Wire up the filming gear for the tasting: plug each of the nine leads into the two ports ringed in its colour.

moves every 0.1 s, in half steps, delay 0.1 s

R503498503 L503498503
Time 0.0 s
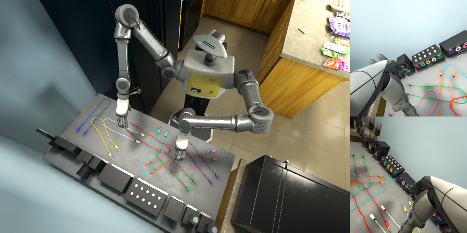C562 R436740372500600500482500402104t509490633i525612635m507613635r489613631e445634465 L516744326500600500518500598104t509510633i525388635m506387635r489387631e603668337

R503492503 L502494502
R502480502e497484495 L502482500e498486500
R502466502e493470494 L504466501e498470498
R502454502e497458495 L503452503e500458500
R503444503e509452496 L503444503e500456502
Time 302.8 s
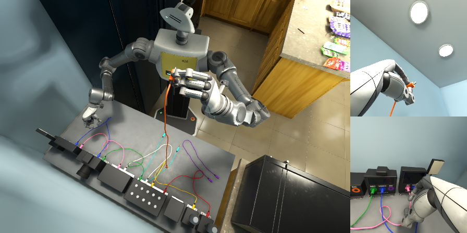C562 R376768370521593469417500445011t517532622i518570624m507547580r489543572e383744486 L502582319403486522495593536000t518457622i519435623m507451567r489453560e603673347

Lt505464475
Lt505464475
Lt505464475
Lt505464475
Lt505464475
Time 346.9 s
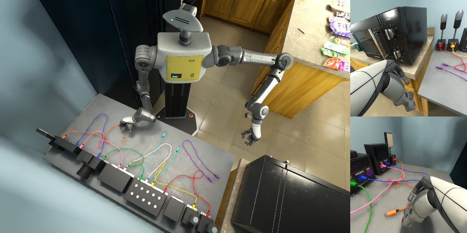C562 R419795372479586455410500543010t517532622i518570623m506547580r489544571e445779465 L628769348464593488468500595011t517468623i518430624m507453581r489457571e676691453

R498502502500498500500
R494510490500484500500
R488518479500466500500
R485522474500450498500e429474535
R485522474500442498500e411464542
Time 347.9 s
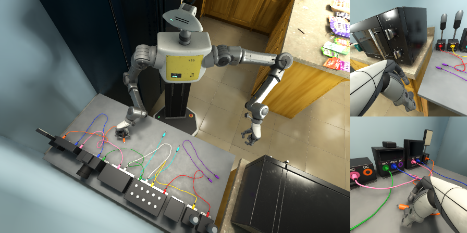C562 R416805362509587451402500482010t517532622i518570623m506547580r489544571e418767477 L628768349464593488468500595011t517468623i518430624m507453581r489457571e676691453

R500520500498496500500
R500512502
hold
hold
hold
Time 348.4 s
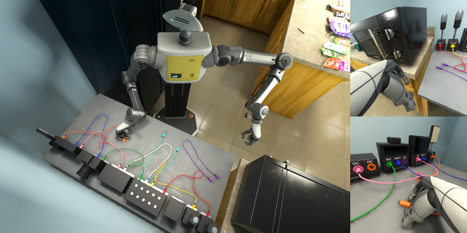C562 R416808361511587451402500478010t517532622i518570623m506547580r489544571e419767478 L628769349464593487468500595011t517468623i518430624m507453581r489457571e676691453

Rt501503500i500497500
R500500502498500500500t501505500i500496500
Ri500495500
Rt501505500i501495500
Rt501505500i501495500
Rt501505500i501495500
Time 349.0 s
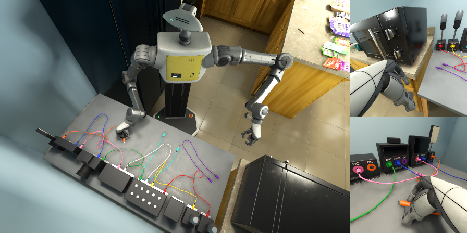C562 R416808361511586451402500478002t517537622i519565624m506547580r489544571e419767478 L628769349464593487468500595011t517468623i518430624m507453581r489457571e676691453

Rt501514494i502486492m500500499r500500498
Rt503528485i505473481m500500497r500500497
Rt506539475i509465470m500500496r500500497
Rt505538476i508466472r500500497
Rt505538476i508466473m500500497r500500497
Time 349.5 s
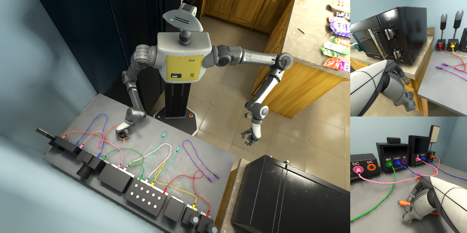C562 R416808361511586451402500478000t518541621i519563622m507547576r489544568e419767478 L628769348464593488468500595011t517468623i518430624m507453581r489457571e676691453

Rt505537477m500500497r500500497
R498496502t505536477m500500497r500501497
R498480502t505536477m500500497r500501497
R498462500502502500500t505535477i509464472m500500497r500501497e488496491
R497442495502506498500t505535477m500500497r500501497e489502477
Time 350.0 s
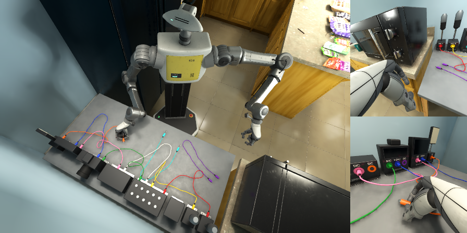C562 R416805361511586451402500479000t518542622i519564622m507547572r489545564e419767478 L628769348464593488468500595011t517468623i518430624m507453581r489457571e676691453

R497430487501512494500t505535477m500500497e499512461
R498422465501526486500t505535477m500501497r500501498e513528421
R497424442502536480500t505535477r500501499e529538379
R494446417501542478500t505535477m500502499r500501499e545538352
R494474400499546477500t505535477e556528342
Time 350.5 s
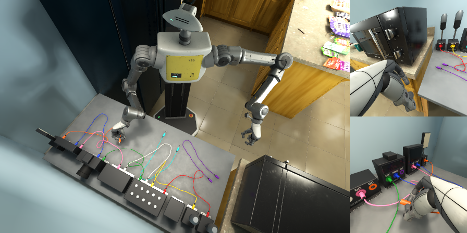C562 R415786351510586449401512500000t518542621i519564622m507548568r489546561e420772461 L628769349465593487467500595011t517468623i518430624m507453581r489457571e676691453

R496504397497548477500t505535477e561516356
R495528403497546477500t505535477e560504380
R490542418496538481500t505535477e549498410
R488546436495528487500t505535477e534496438
R484542451495516493500t505535477
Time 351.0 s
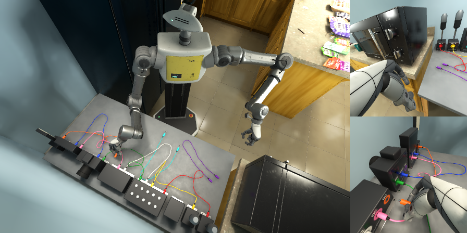C562 R413793324506582443414533539000t518542621i519564622m507549568r489546560e436775424 L628769348464593488468500595011t517468623i518430624m507453581r489457571e676691453

R482532463t505535477
R488518481t505535477i509464473
Rt505535477
R498500502t505535477
Rt505535477
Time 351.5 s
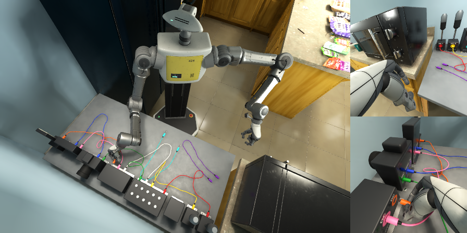C562 R411797319505581442415534541000t518542621i519564622m507549568r489546560e436774421 L628769349464593488468500595011t517468623i518430624m507453581r489457571e676691453

Rt505535477
R497498495502500498500t505535477
R495498487504498499500t504535477
R494498488502498498500t504535477
R495498493t504535477
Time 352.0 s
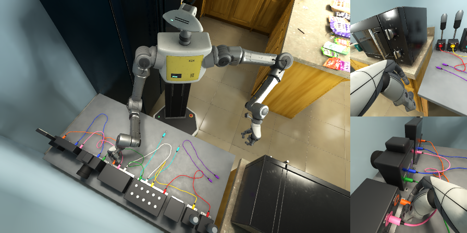C562 R410798316507582444415534540000t518542621i519564622m507549568r489546560e436773418 L628769348464593488468500595011t517468623i518430624m507453581r489457571e676691453

R493498492t504535477
R492498490t504535477
Rt504535477
Rt504536477
Rt504536477
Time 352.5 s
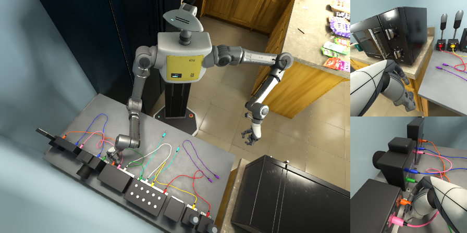C562 R410797315507582444415534540000t518542621i519564622m507549568r489546560e435773417 L629769349464593487468500595011t517468623i518430624m507453581r489457571e676691453

Rt504536476
R495500495t504536476
R492500490t504536476
R489500483t504535476
R488500481t504536476
R489502483t505536477
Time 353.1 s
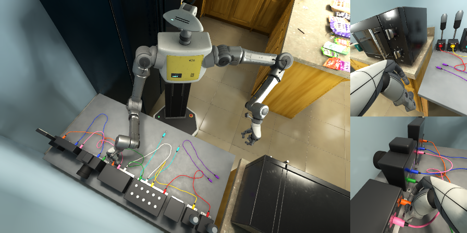C562 R409797314507582444415534540000t518542621i519564622m507549568r489546560e435772415 L629768349464593487468500595011t517468623i518430624m507453581r489457571e676691453

Rt505536477
R490500488t505536477
Rt505536477
Rt505536477
Rt505536477
R493500494t505536477
R496500501t505536477
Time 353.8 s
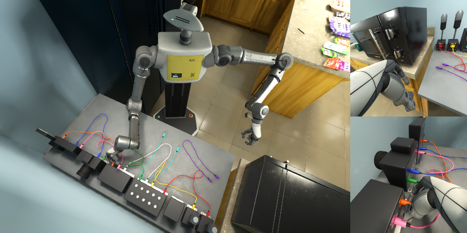C562 R409797314507583444415534541000t518542621i519564622m507549568r489546560e435772415 L629769349464593487468500595011t517468623i518430624m507453581r489457571e676691453

R499500504t505536476
R499500506t505536476
Rt505536477
Rt505536477
Rt505536476
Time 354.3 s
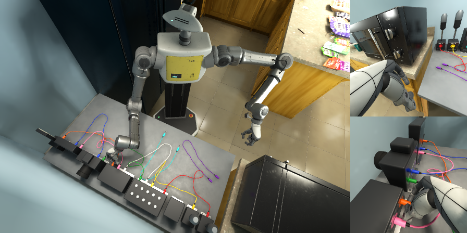C562 R409797314507582444415535540000t518543621i519564622m507549568r489546560e436772416 L628769348464593488468500595011t517468623i518430624m507453581r489457571e676691453

Rt505536476
Rt503528484i506471482
Rt501510496i502489496
R499500504498500502500t500499500i500500501
Ri500501500
Ri500501499
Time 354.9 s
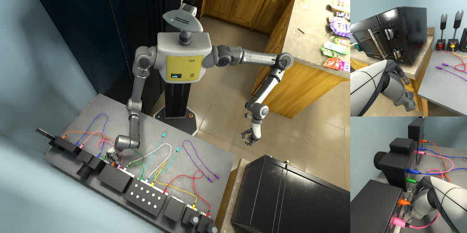C562 R409797314506582443415534540001t518540622i519566623m507549568r489546560e436773416 L628769349464593488468500595011t517468623i518430624m507453581r489457571e676691453

Rt500500499i500501499
Rt500498499i500502499
Rt499496500i499504500
R499496506i499504500
R504470517t499497500i499502500m500499502r500499502e494500501
R513446532500502498500t499496500i500500501m500499506r500498505e495500505
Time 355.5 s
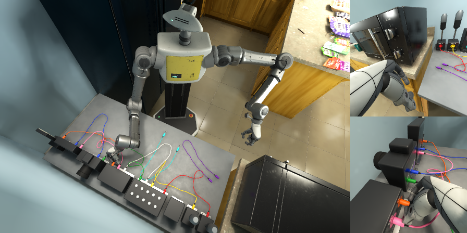C562 R410795316506582443415534540007t517536622i518571622m507549568r489546561e435773417 L628769348464593488468500595011t517468623i518430624m507453581r489457571e676691453

R525440555i500499501r500497507
R533446573500500500500i500498501m500500507r500498507
R534462575m500500506r500499506
R530476566i500499500m500499504
R516488538m500499503
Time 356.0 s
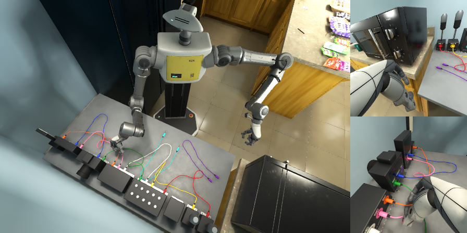C562 R417783331506582443415534541009t517533622i518569624m507548577r489543570e438776425 L629769349464593487468500595011t517468623i518430624m507453581r489457571e676691453

Rm500500502r500500501e497500503
R500500502m500500502
hold
B500501500
B504507500
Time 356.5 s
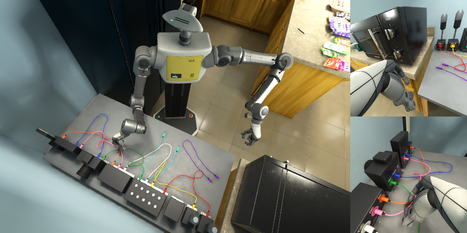C562 R419782334506582443415534541009t517533622i518569623m507547580r489543571e439777428 L628769348464593488468500595011t517468623i518430624m507453581r489457571e676691453

B510519500
B517531500
B522542500
B526549500
B527551500
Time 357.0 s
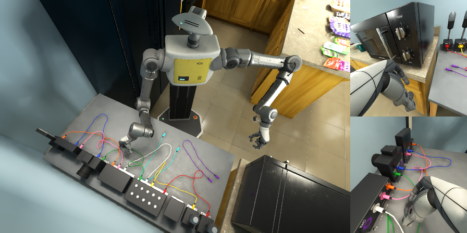C562 R438783326506582443415534541009t517533622i518569623m507547580r489543571e458777419 L647769340465593488467500595011t517468623i518430624m507453581r489457571e695691445

B526549500
B523543500
B519534500
B512523500
B505511500
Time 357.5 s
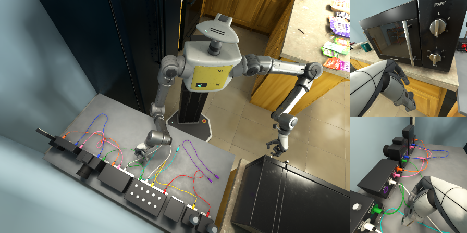C562 R459782316506582443415534541009t517533622i518569623m507547580r489543571e477777411 L669769330464593488468500595011t517468623i518430624m507453581r489457571e715691436

hold
hold
hold
hold
hold
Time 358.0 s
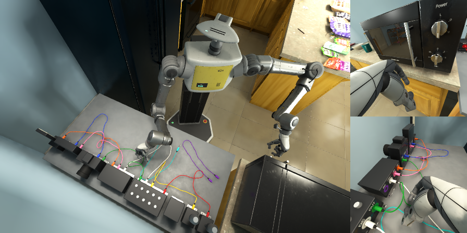C562 R460782316506582443415535541009t517533622i518569623m507547580r489543571e480777410 L669768330465593487468500595011t517468623i518430624m507453581r489457571e717691435

hold
hold
R495500503
hold
R502500500
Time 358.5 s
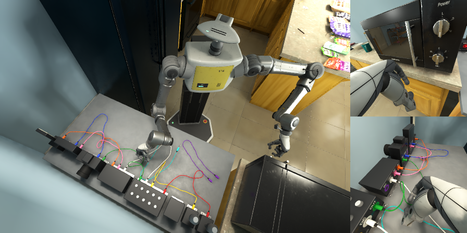C562 R460782316506582443415534541009t517533622i518569623m507547580r489543571e480777409 L670768330464593487468500595011t517468623i518430624m507453581r489457571e718691435

R533500497500492502500
R569502495501484504500
R596504493503476507500e526504495
R610504492502470509500e524504495
R615504491502466509500e524502493
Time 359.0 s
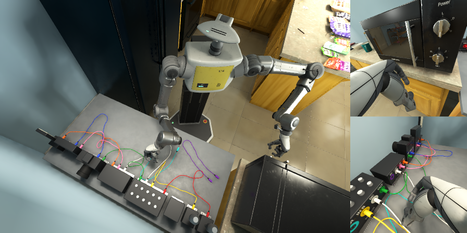C562 R477783314510583445409530529009t517533622i518569623m507547580r489543571e484777409 L670769330464593488468500595011t517468623i518430624m507453581r489457571e718691435

R617504491500462508500e525502489
R615502491500460508500e521500486
R615500491500460508500e520498482
R615498489500458510500e519496478
R617500489498456510500e520496476
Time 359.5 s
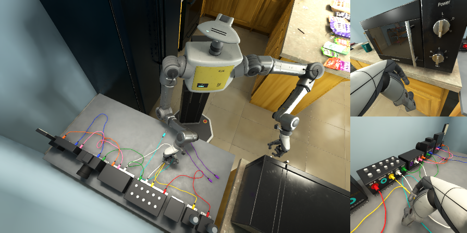C562 R513784310521585452402519491009t517533622i518569623m507547580r489543571e492778405 L670769330464593488468500595011t517468623i518430624m507453581r489457571e717691435

R615500489496456509500e520494474
R615500489496458509500e523494470
R617504491496458509500e523492468
R617510491496458507500e525492469
R613518488494462507500e527490471
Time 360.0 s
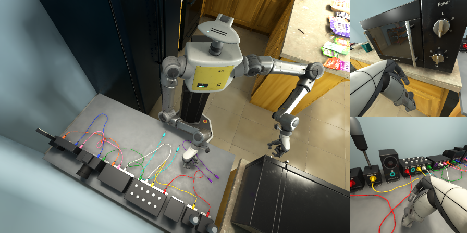C562 R543785307528587459410509457009t517533622i518569623m507547580r489543571e496776398 L670769330464593488468500595011t517468623i518430624m507453581r489457571e717691435

R611524490492464507500e528490474
R600528492495468505500e528490476
R588530493495474503500e527492479
R569524493496480501500e524492483
R554518496498486500500e521494486
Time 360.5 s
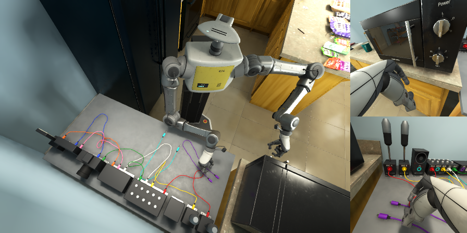C562 R571792304533587464426500433009t517533622i518569623m507547580r489543571e505774391 L670769330464593488468500595011t517468623i518430624m507453581r489457571e717691435

R529510498498492498500
hold
R498498502
R498498502500500500500
R500500500
